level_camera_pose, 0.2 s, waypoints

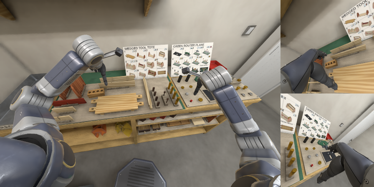R 339 375 390, 17 96 22, 57 -28 77, 96, tips 15 -12 123, 21 106 124, 4 106 125, -13 107 122, -28 104 102. L -206 331 417, -5 100 8, 44 9 -89, 96, tips 15 12 123, 21 -106 124, 4 -106 125, -13 -107 122, -28 -104 102. Base. Head 9 49. Camera 624, 0 75 66, 100 0 0
R585594347517596522557472577096t500500500i500500500m500500500r500500500l500500500 L448583354495600508544509411096t500500500i500500500m500500500r500500500l500500500 B500500500 E500500

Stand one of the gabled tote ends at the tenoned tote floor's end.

R586594347517596522557472577096 L449582354495600508544509411096 B511512520
